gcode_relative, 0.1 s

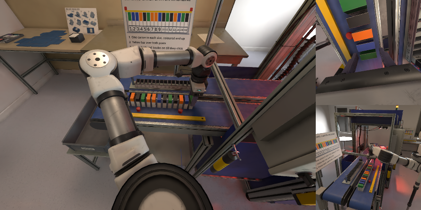R 690 -132 955, -1 1 -100, 100 1 -1, 62. Base. Camera 248 6 1393, 66 5 -75, 8 -100 0

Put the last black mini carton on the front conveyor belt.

G91 G1 X5.1 Y-1.7 Z12.3
